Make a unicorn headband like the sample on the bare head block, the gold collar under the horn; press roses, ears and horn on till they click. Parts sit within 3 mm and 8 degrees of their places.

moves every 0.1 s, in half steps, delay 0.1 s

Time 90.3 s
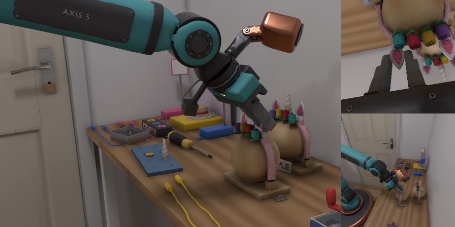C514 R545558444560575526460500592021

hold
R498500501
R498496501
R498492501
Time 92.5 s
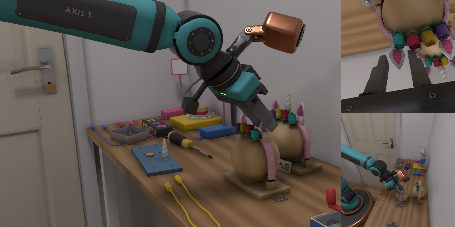C514 R545558444559577525460500592030

hold
hold
R489480498
R476466499
R448472515501502504500
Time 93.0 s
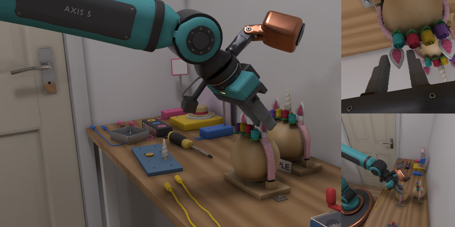C514 R544557444558577525460500592027

R421498533500504507500
R400520549501504509500
R392526554501504509500
R387528558501504509500
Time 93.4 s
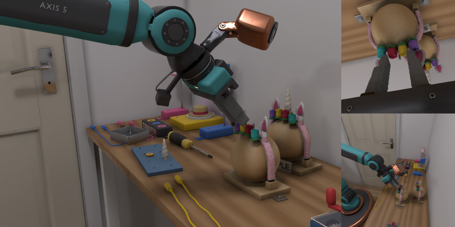C514 R530557450556579524462498592027

R387528558500502507500
R387528558502500506500
R388528559502500506500
R398532567499498506500
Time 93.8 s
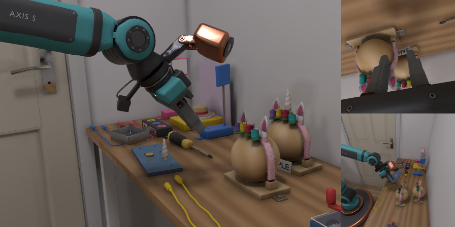C514 R510562460553581524464497593027

R411534580499498506500
R431536596497496507500
R446536607497498507500
R455538614494498506500
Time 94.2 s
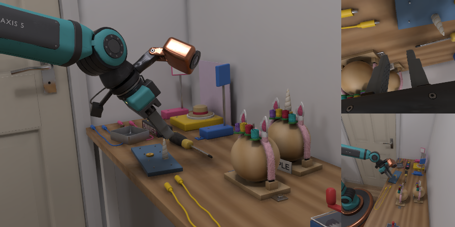C514 R495568475551583523463497593027

R459538616495500503500
R461536612497500502500
R465534602498502501500
R473534575498502501500
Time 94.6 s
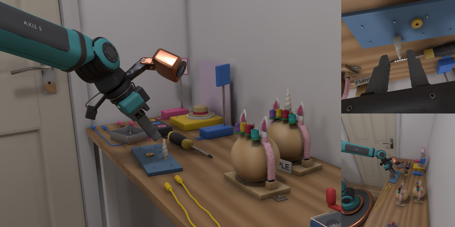C514 R487575495549585520463500593027

R482532545
R493522519
hold
hold
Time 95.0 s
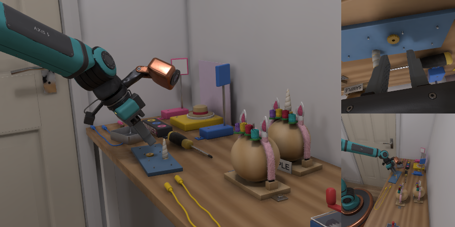C514 R484581504549585519464500593027

R499498498
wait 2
R499506496
R502514492500498500500
R502522492
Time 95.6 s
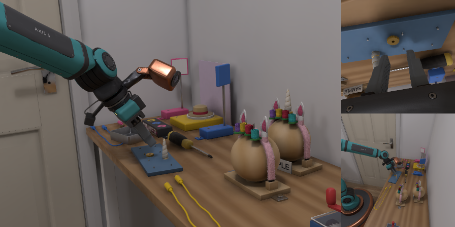C514 R485582504549585519464500593027

R501524494
R499522498
R500520500
R499514498
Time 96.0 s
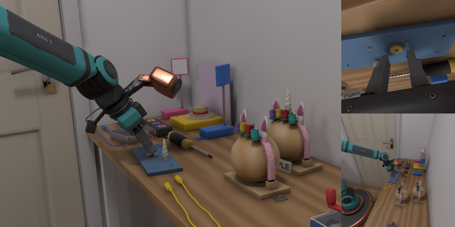C514 R485586503549585519463500593027

R499510498
hold
hold
hold
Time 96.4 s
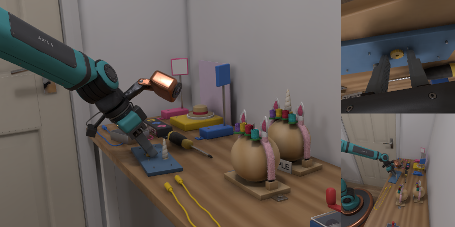C514 R485588503549585519463500593027

hold
hold
R501498497
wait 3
R499500498499500498473
hold
hold
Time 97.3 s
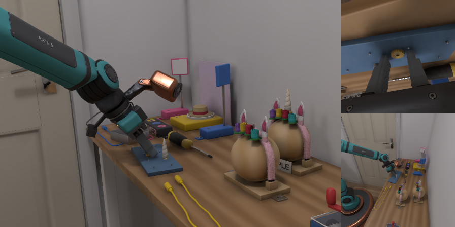C514 R485588503549585519463500593020

hold
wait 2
R492480496
R483460489
R476436468
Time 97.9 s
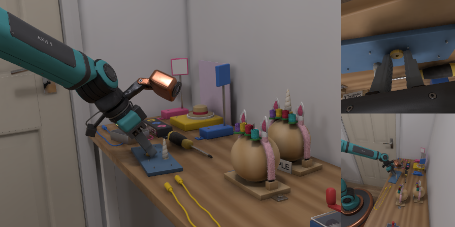C514 R485587503549585519463501593019

R478428445
R503430421
R532438407500498500500
R558446402
